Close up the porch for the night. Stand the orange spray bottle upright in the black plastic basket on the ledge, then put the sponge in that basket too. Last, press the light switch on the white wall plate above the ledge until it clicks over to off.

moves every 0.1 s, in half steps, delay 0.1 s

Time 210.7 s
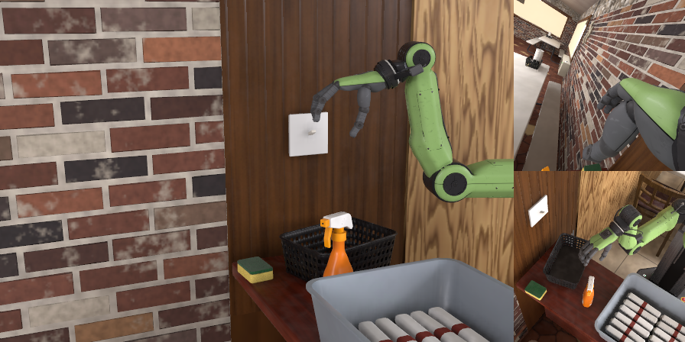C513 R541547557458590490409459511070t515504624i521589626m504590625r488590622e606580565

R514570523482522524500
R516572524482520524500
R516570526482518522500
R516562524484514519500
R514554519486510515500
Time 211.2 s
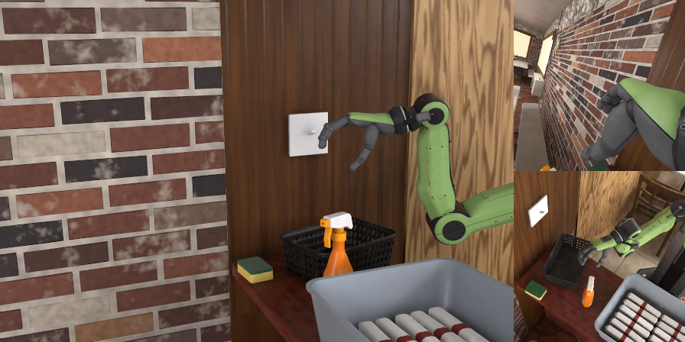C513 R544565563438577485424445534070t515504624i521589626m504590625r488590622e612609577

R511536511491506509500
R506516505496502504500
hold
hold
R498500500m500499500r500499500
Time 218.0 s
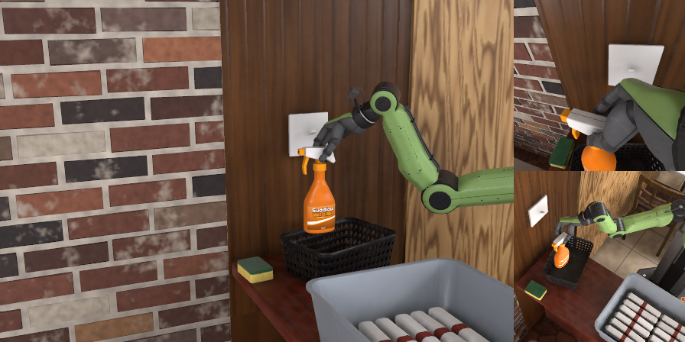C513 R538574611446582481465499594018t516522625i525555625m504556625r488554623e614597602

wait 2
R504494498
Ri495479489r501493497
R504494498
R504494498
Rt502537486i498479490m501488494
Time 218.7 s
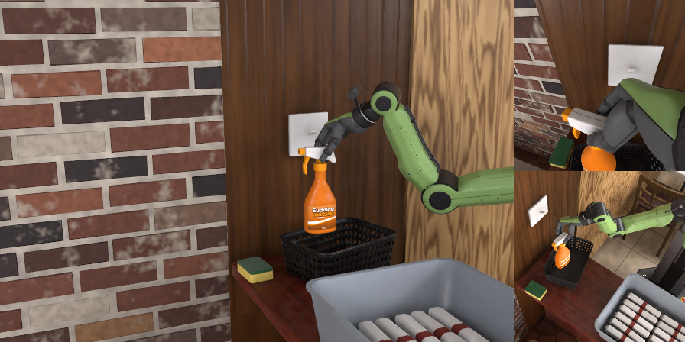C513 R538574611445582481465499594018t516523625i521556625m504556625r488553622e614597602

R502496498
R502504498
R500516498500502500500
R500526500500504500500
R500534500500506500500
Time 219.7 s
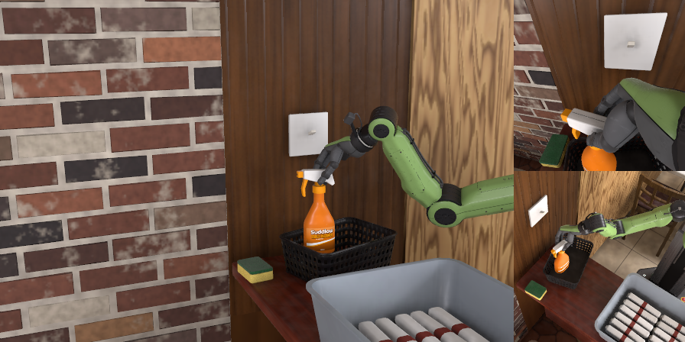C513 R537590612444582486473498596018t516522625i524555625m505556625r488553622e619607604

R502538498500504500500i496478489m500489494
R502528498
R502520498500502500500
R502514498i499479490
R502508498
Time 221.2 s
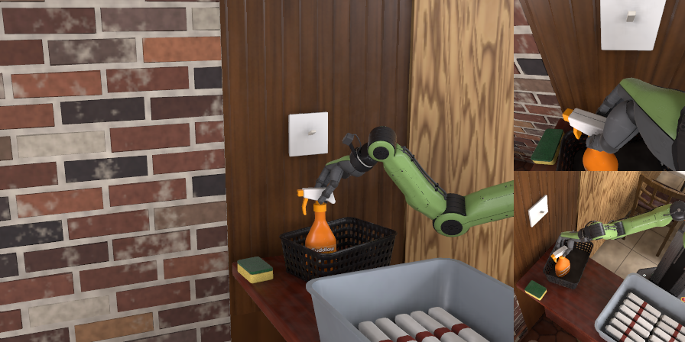C513 R538601611444582488476498597023t515519625i519558626m504556624r487554622e623614606

R500498500500500500500t500493499i500515500m500514500r501520500
Rt500486499i501522500m500523501r501524500
Rt500478498i502526500m500526501r500528500
R502498500502498498500t500480499i502523500m500519501r500519500
R502496500t500493500m500515500r500515499
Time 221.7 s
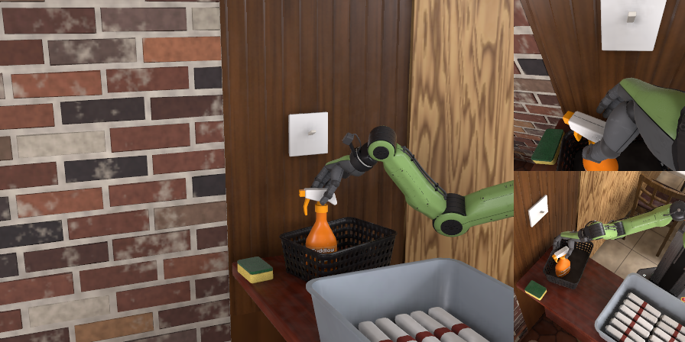C513 R538601611444582488476498597068t515501624i520584626m504583626r488583622e623614606

R502492500504496498500t500502501r500509499
R504488500506494497500
R506480501511490495500
R504472498515484495500
R500464496519478494500
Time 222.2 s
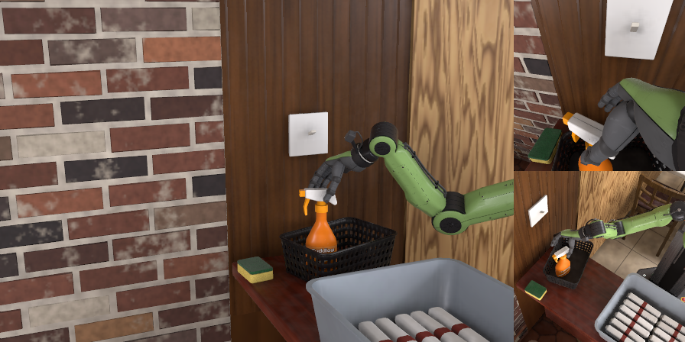C513 R539598612447584490470493595080t515499625i521594626m504594626r488595621e622613606

R495460493523474494500
R487464489525470494500
R481470486525468492500
R474476483523468492500
R468484479523468494500
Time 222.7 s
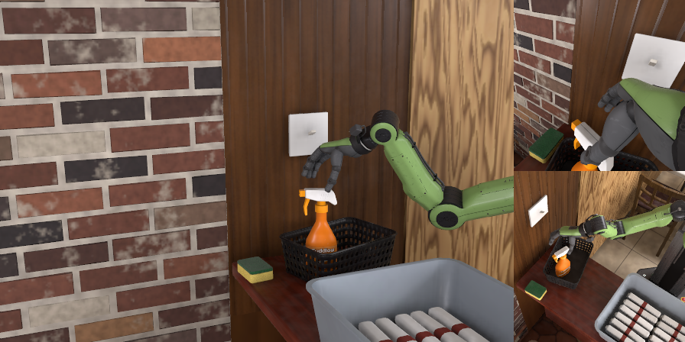C513 R537590610454589495448478583080t515499625i521594626m504594626r488595621e619609604

R466492477523470494500
R464498474525470494500
R465504472525470494500
R463510470525470492500
R465514472525470490500
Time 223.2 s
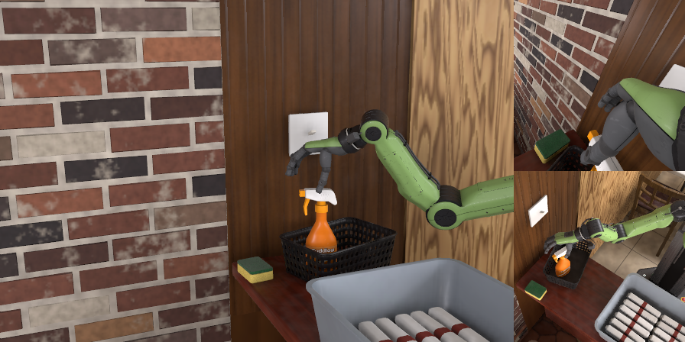C513 R527588604461592503424466556080t515499625i521594626m504594626r488595621e616606598

R465520472525470490500
R467524473525472492500
R467526473527472493500
R468528477527472493500
R470528479527472493500
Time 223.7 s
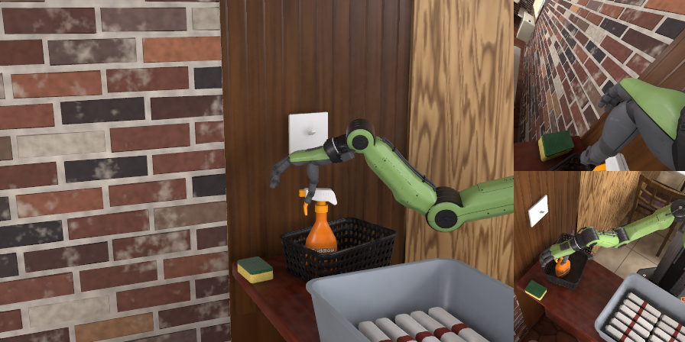C513 R518594597466593516410463525080t515499625i521594626m504594626r488595621e613605591

R470528481529474493500
R471528485529474493500
R473528491529474493500
R475526493529476491500
R476524498531476491500
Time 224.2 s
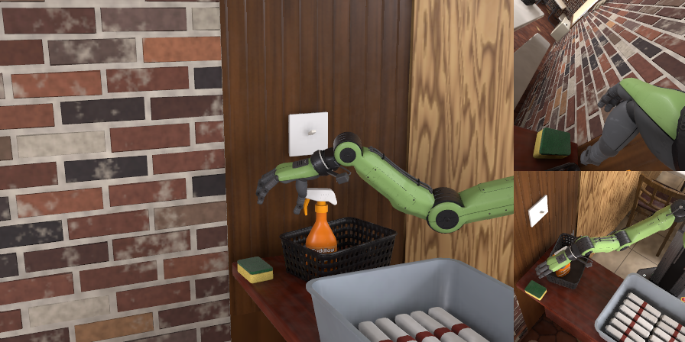C513 R511602594467589532406468494080t515499625i521594626m504594626r488595621e612604586

R478522502531476493500
R481522506531478493500
R483520508529480493500
R485516507525482494500
R487512505520486496500
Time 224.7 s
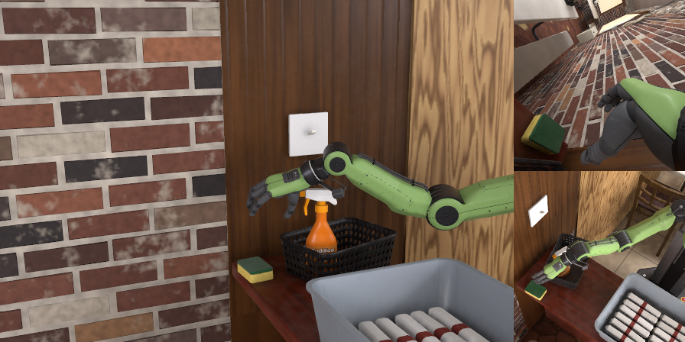C513 R505607596466580548408480468080t515499625i521594626m504594626r488595621e610602583

R494508501
hold
R500500500500500500500
hold
hold
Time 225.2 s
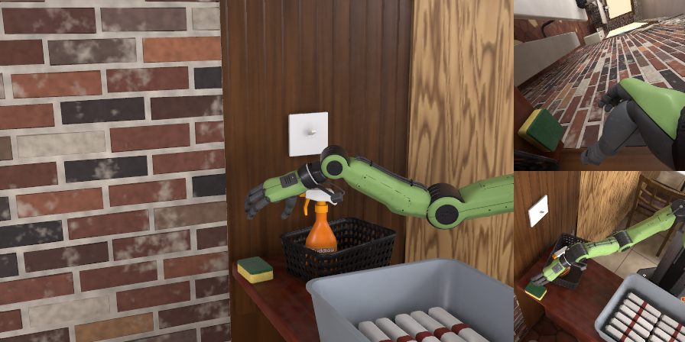C513 R504608597464577552409484462080t515499625i521594626m504594626r488595621e610601583

hold
hold
R500500500
hold
hold
R500500500
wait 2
Rt502514500i500506500m500514499r500509499
Rt503526500i501514496m500515498r499514497
Rt503524500i501515496m500515498r499513497
Ri501513495m500511498r499509498
Ri500506498m500508499r500505499
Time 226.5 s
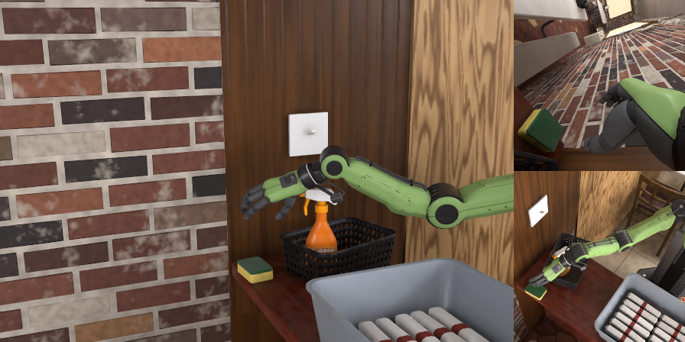C513 R504609597464577552409484462074t518516625i521603624m504607624r487605620e610601583

Ri500505498m500506499r500504500
Rm500505500r500504500
Ri500503499m500504500r500504500
Ri500503499r500504499
hold
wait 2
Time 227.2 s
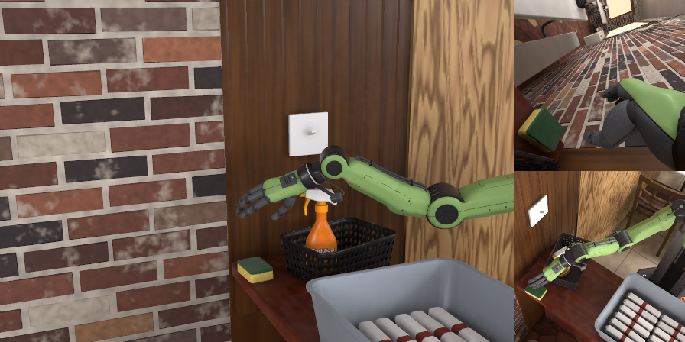C513 R504609597464577552409484462078t519526625i522618619m504620623r487617618e610601583

R500504500
R500516500e500516500
R500532500e500532500
R500546500e500544500
R500554500e502550500
R500552498e502550500
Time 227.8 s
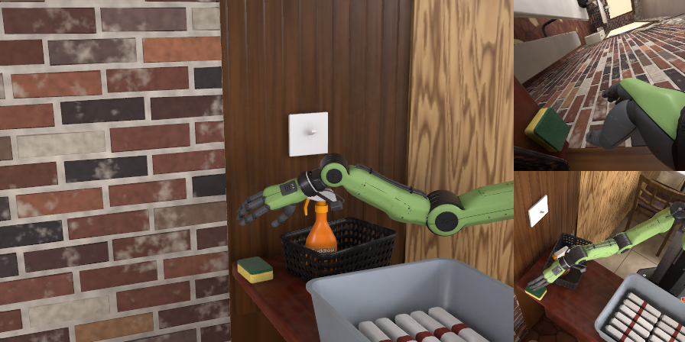C513 R504613597464577552409484462078t519526625i522618619m504620623r487617618e610606583

R500546498e500546500
R500542500e500542500
R500542500e500542500
R500538500e500540500
R500528500e498534500
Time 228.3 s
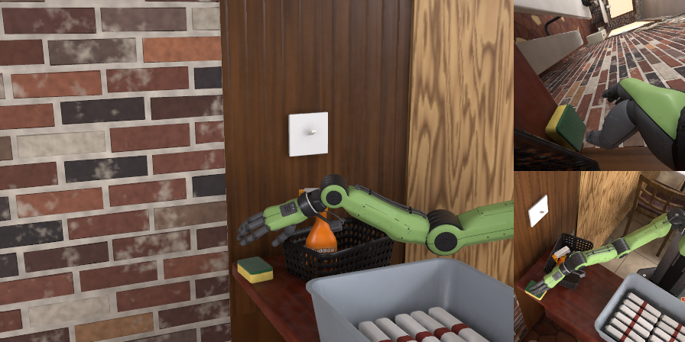C513 R504626597464577552409484462078t519526625i522618619m504620623r487617618e610619583

R502514500e496520500
hold
hold
hold
hold
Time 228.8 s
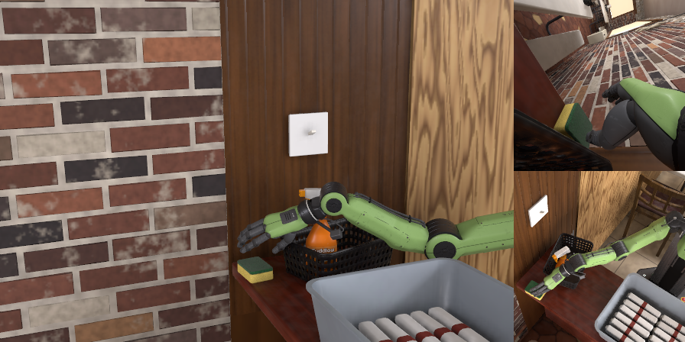C513 R504631597464577552409484462078t519526625i522618619m504620623r487617618e610623583

R497516494498500498500t500499500
R493532491495500493500
R496544496493502487500
R499548506494504483500
R499544512494504483500
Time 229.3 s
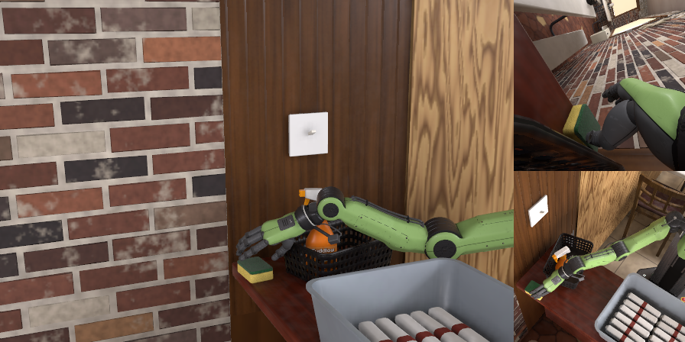C513 R503637596469581550408487463079t519525625i522618619m504620623r487617618e609622581

R497530512491502487500
R497520508493502489500
R499512506495500493500
R500508504496500496500
R500506502
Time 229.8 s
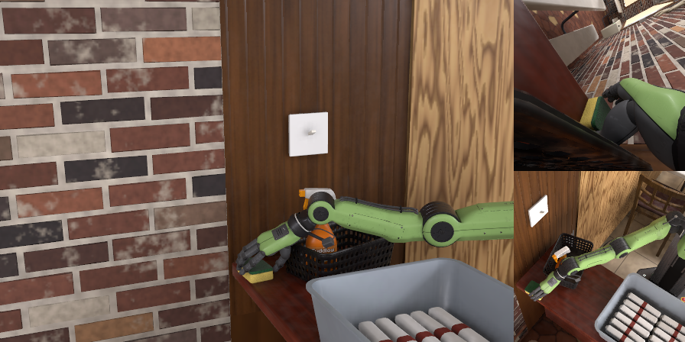C513 R503645598479586546406495465079t519525625i522617619m504620623r487617618e607611581

R500504500498500498500
R500504500
R500500500498500500500
hold
hold
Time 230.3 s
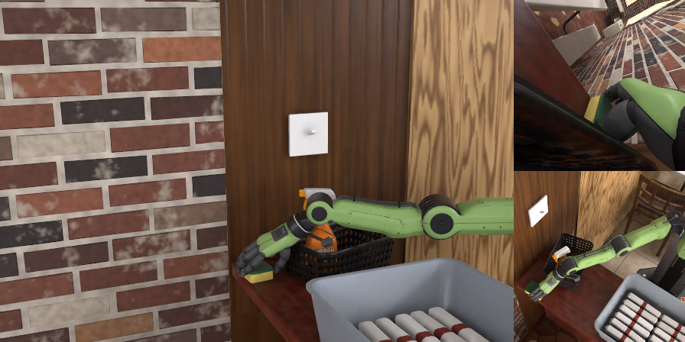C513 R503647599481588544406497465079t519525625i522617619m504620623r487617618e607606581

hold
Rt499504500i500496502m500495501
Rt500509498
Rt500509498i500496502m500495501
Rt501509498i500496502m500495501
Rt501507499i500496502m500495501
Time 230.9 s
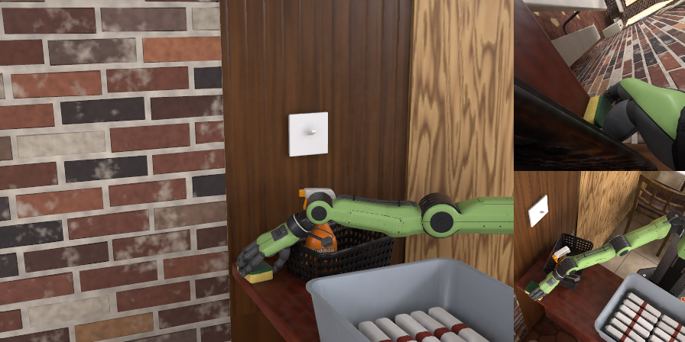C513 R503646599481588544406496466068t518532624i522614621m504615624r487617618e607606581

Ri500496502m500495501
Rt501507498i500496502m500495501
Rt501508498i500496502
Rm500495501
Rt501508498
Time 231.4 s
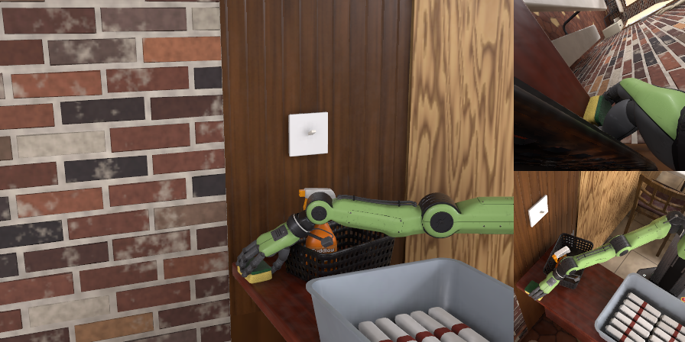C513 R503646599481588544406496466057t520537623i522610622m504610625r487617618e607606581

Rt501508498m500495501
Rt501508497
Rt501508497m500495501
R500498500t501508497
R498486496500500502500m500495501
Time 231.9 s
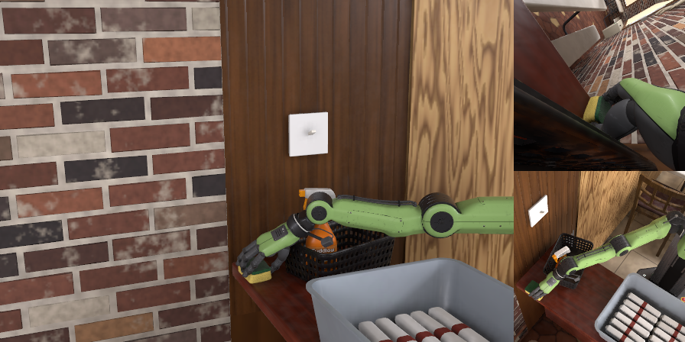C513 R503646599481588544406496466051t520542622i522608623m504607626r487617618e607606581

R497470492500502504500t501508497
R497450486499502506500
R500434484497502510500t500507497m500495500
R502414484497504514500t500507497
R505402486494506518500t500507497
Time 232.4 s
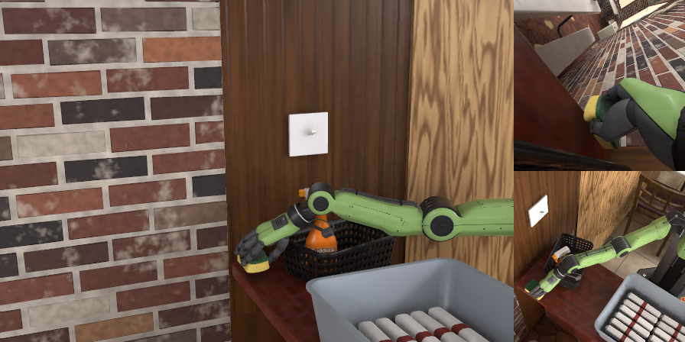C513 R502637596477587543406492467047t521545621i522608623m503605626r487617618e607608580

R509394493492508519500m500495500
R514392501492508519500t500507497
R519392512490508517500t500507497
R524396520490510517500
R531400529490512515500t500507497m501495500
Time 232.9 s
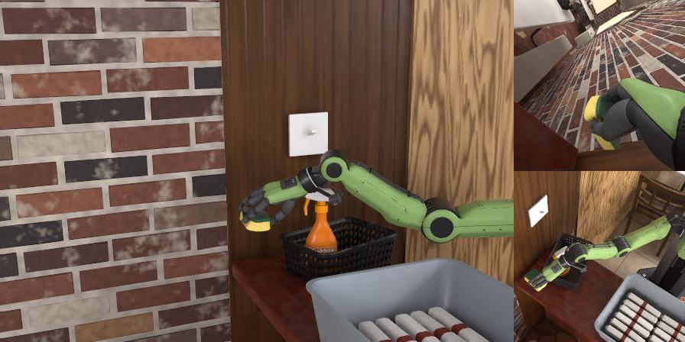C513 R504612595466585540407476473045t521545621i522608623m503603626r487617618e607608581

R538408538490514515500t500507497
R550416547491516513500t500507497
R561430556491520511500t500507497
R570454561491522509500t500507497
R578478566493526507500t500507497
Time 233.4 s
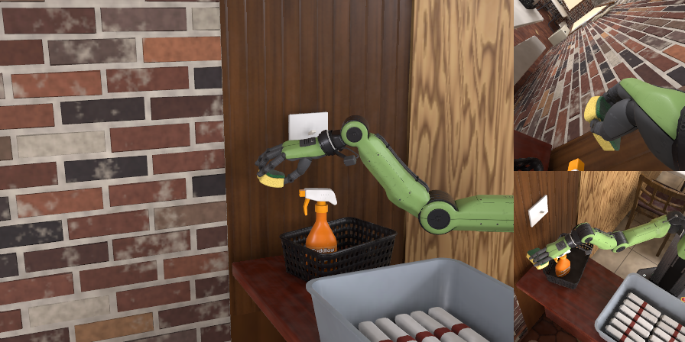C513 R516586606460584537409460490044t522546621i522608623m504602625r487618618e608606588

R584502565494528503500t500507497
R586520561494530499500t500507497
R585538553494532497500t500507497
R582552542494532497500t500507497
R578570526494532497500t500507497
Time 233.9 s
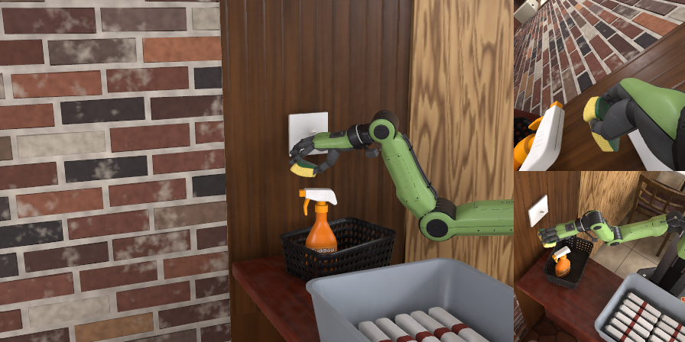C513 R535585620465584541411457512043t522547620i522608623m504602625r487618618e614617603

R571580511492530495500t500507497
R561586496490526495500t500507497
R550584485490522497500
R538574482492518499500t500507497
R530556485494512499500
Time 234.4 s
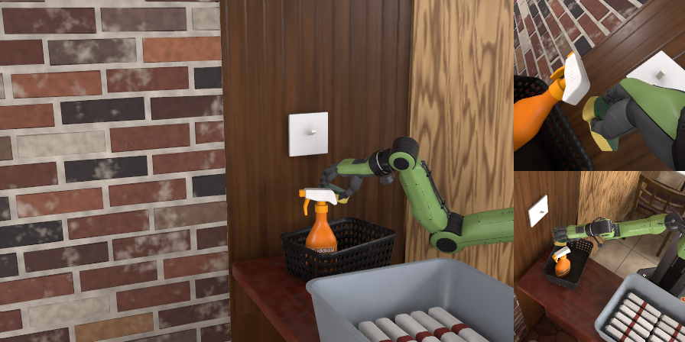C513 R555606623478588543417460540042t522548620i522608623m504602625r487618618e626630616

R517530490496506498500t500507497
hold
Rt500507497
hold
R500500500
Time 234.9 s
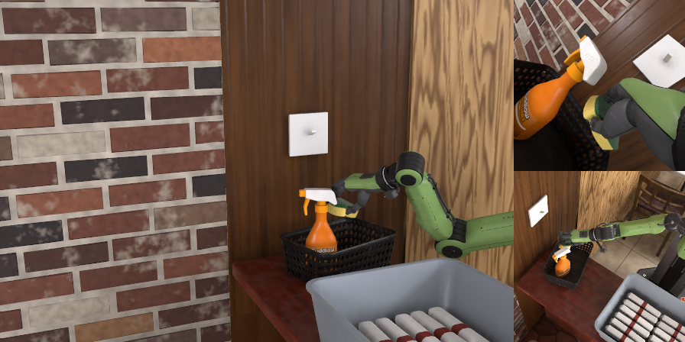C513 R559614621481589541420462546041t522549620i522608623m504602625r487618618e629634618

R500504498
R505524490500502502500
R512548485
R512568485496506498500
R509582491493508491500
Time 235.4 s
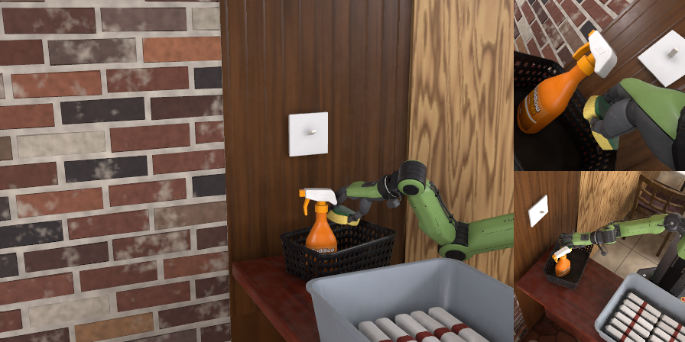C513 R561621619481589541420462547041t522549620i522608623m504602625r487618618e632637619

R500584496491508485500
R496576502492508481500
R496556504492506481500
R498538502493506485500
R498522500495504489500
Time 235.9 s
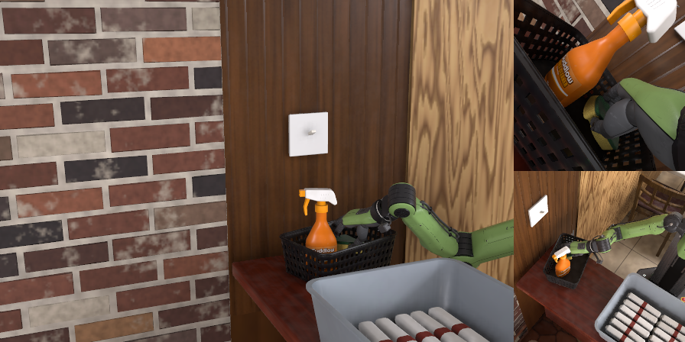C513 R561640618497594535419477555041t522549620i522608623m504602625r487618618e635644617

R498514498497502494500
R500508498498500496500
R500502500
hold
hold
Rt498494502i500502499m500505499
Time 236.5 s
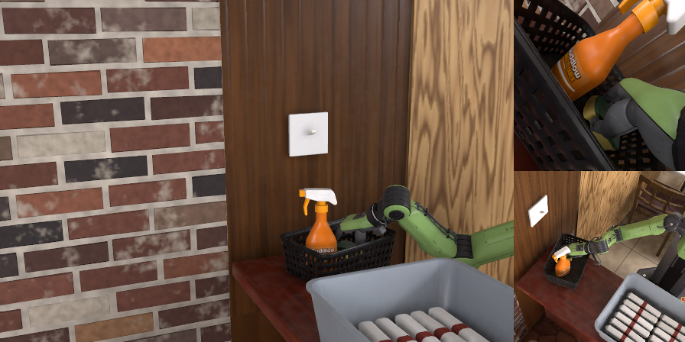C513 R561643618502594533419482556041t522549620i522608623m504602625r487618618e634644615

Rt499495501
Rt499496501m500505499
Rt499496500i500502499m500505499
Rt499496500m500505499
Rt499496500m500504499
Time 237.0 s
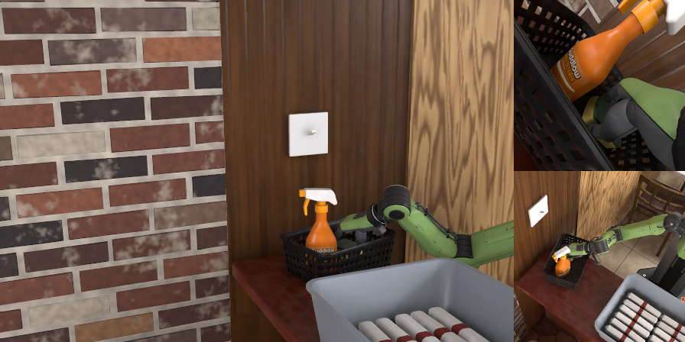C513 R561642618502594533419482556055t521539623i522609623m504609624r487618618e634644615

Rt499496500m500503499
Rt499495501m500502500
Rt499494501
Rt499494501m500501500
Rt500494500m500502500
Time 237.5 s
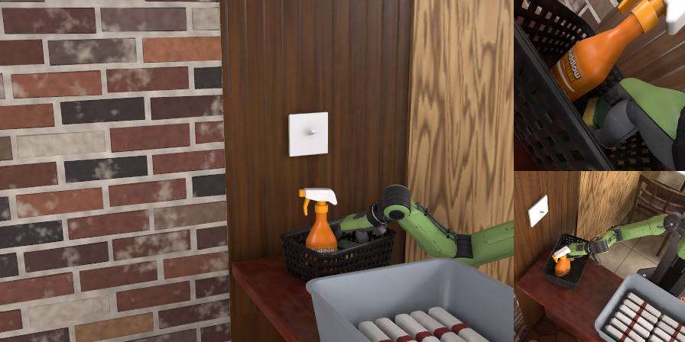C513 R561642618502594533419482556067t519530624i522609623m504614623r487618618e634644615

Rt500495500
Rt500496500i500502499
Rm500502500
Rt499498500
Ri500502499
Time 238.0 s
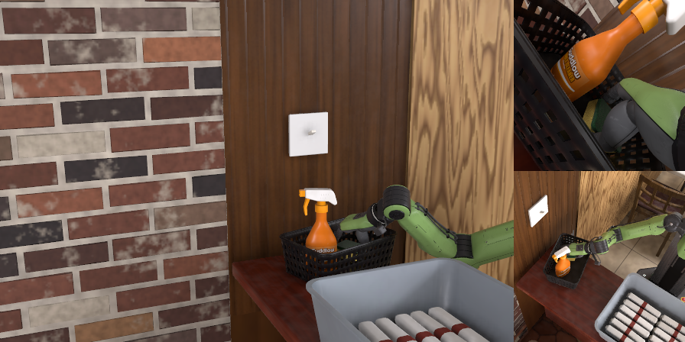C513 R561642618502594533419482556075t518522625i522608623m504617623r487618618e634644615

R500498500m500502499
R502486500502498504500
R502470500505496509500i500502499m500502500
R504450502509494511500t501501500
R504436504511490513500
